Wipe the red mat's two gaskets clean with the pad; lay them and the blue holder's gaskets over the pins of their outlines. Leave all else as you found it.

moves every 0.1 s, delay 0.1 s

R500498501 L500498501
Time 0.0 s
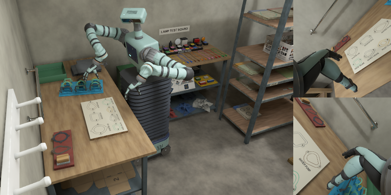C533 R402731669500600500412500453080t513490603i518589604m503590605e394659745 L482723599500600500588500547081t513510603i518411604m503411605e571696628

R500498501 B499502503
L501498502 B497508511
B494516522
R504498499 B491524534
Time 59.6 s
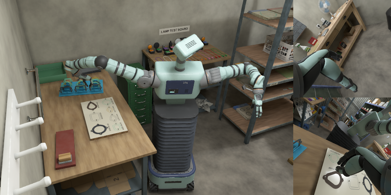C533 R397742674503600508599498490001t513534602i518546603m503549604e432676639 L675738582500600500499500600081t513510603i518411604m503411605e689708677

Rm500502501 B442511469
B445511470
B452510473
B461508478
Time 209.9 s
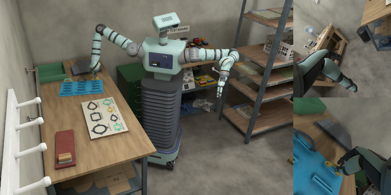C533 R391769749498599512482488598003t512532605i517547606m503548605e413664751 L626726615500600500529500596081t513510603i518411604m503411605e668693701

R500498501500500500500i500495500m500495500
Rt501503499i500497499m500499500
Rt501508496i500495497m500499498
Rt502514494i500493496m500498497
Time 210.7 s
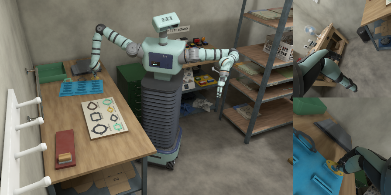C533 R391766749498599512482488598000t513535604i517544605m503545605e415662754 L626726615500600500529500596081t513510603i518411604m503411605e668693701

R500469501
R500465500
R501477500
R501492501
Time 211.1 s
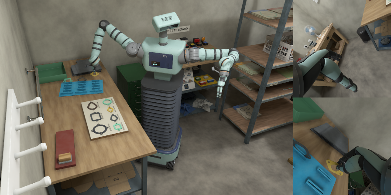C533 R391753749498599512482488598000t512535604i518544605m503545605e422655758 L626726615500600500529500596081t513510603i518411604m503411605e668693701

hold
hold
Ri499490496m501495497
hold
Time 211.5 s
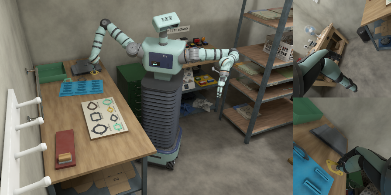C533 R391753749498599512482488598000t512535604i518544605m503545605e422655758 L626726615500600500529500596081t513510603i518411604m503411605e668693701

R503499492499497498500
R508500478498492495500
R514501464497486491500e493507496
R518502453495481488500e491510494
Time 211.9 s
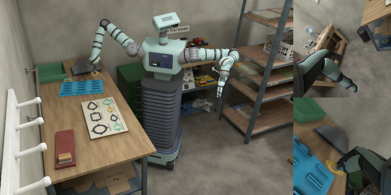C533 R393753744501599510476490597000t512535604i518544605m504545605e421655757 L626726615500600500529500596081t513510603i518411604m503411605e668693701

R520502447493478486500e488511490
R521502446493477485500e486512487
R521502446493477485500e484515483
R521503445493477485500
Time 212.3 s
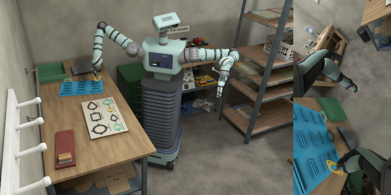C533 R402754718521598505443508582000t512535604i518544605m504545605e414662751 L626726615500600500529500596081t513510603i518411604m503411605e668693701

R520502444493477485500
R521503444493477485500
R521503444493477485500
R521503445493477485500
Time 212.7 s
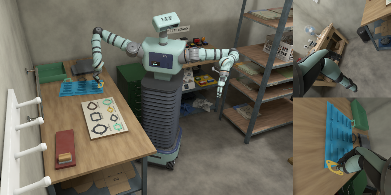C533 R412756694540591506423530556000t512535604i518544605m504545605e406671739 L626726615500600500529500596081t513510603i518411604m503411605e668693701

R521502445492477485500
R521502444492477485500
R521503443493477485500
R521504443493477485500
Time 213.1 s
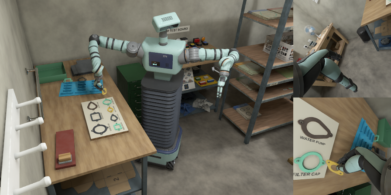C533 R421757669556581514418552523000t512535604i518544605m504545605e402681722 L626726615500600500529500596081t513510603i518411604m503411605e668693701

R521504445492478486500e502521456
R521504447492479486500e506519455
R519507453494481488500
R515512462495485491500t502514495m500494498
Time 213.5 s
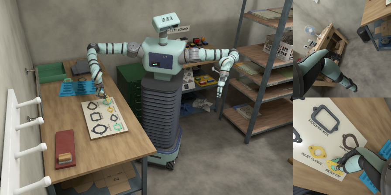C533 R430759645566570528429570491000t512535604i518544605m504545605e403690703 L626726615500600500529500596081t513510603i518411604m503411605e668693701

R510516474496491494500
R505516487497496497500
R501513496
hold
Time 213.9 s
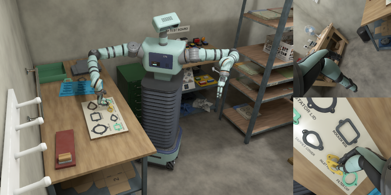C533 R433766635567566533436574479000t513535605i518544605m503544605e406696696 L626726615500600500529500596081t513510603i518411604m503411605e668693701

R500500501
R500499501500500500500
hold
hold
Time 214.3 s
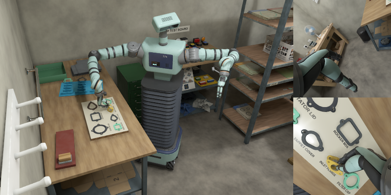C533 R433767635567567533436574479000t513535605i518544605m503544605e406696696 L626726615500600500529500596081t513510603i518411604m503411605e668693701

R499501500499500500500
R498504499498499499500
R498507499
R499510500499500500500
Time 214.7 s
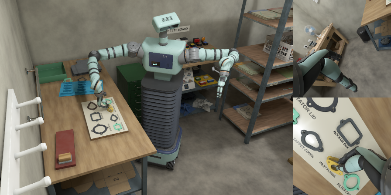C533 R433768634567567532437574477000t513535605i518544605m503544605e406698696 L626726615500600500529500596081t513510603i518411604m503411605e668693701

R498510501
R498509500
R499505501
R500501501m501494496
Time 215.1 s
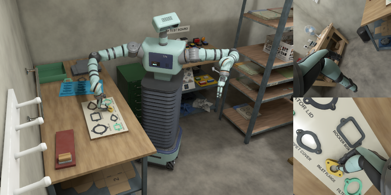C533 R432773634567567532437574477000t513535605i518544606m503545605e406700695 L626726615500600500529500596081t513510603i518411604m503411605e668693701

hold
hold
Rt500497500i500503501m500504500
Rt501497500
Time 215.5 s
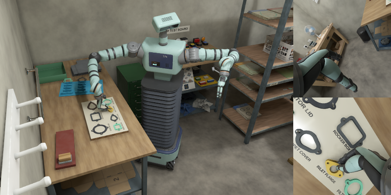C533 R432773634567567532437574477000t513535605i518544606m504545605e406700695 L626726615500600500529500596081t513510603i518411604m503411605e668693701

Ri500503501
Rt502498499i500503500m499504500
Rt502497499m499505501
Rt501496499i500503500m499506502
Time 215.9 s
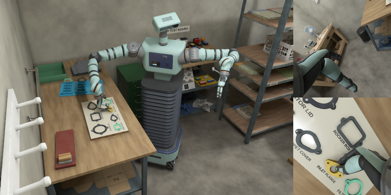C533 R432773634567567532437574477002t514532604i518547606m503546604e406700695 L626726615500600500529500596081t513510603i518411604m503411605e668693701

Rt499495501i500503501
Rt498497501i501503500
Rt498499501
Ri502503500m501505502
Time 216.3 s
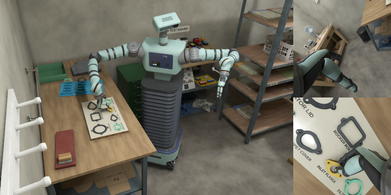C533 R432773634567567532437574477008t513527605i518548606m503547604e406700695 L626726615500600500529500596081t513510603i518411604m503411605e668693701

Ri501502500
Ri500499500
Ri499497500
Rm500504502
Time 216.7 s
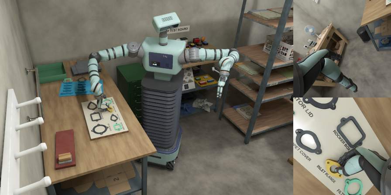C533 R432773634567567532437574477007t513527605i519548605m504547604e406700695 L626726615500600500529500596081t513510603i518411604m503411605e668693701

hold
Ri500501500m499504502
Rm499505502
R499500501i499506500m500505501
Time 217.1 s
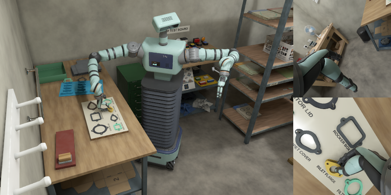C533 R432773634567567532437574477006t513527605i519546605m503547605e406700695 L626726615500600500529500596081t513510603i518411604m503411605e668693701

R495498500m500506501
R491494498m500507501
R488487496m500507501
R485479501500502501500m500503500
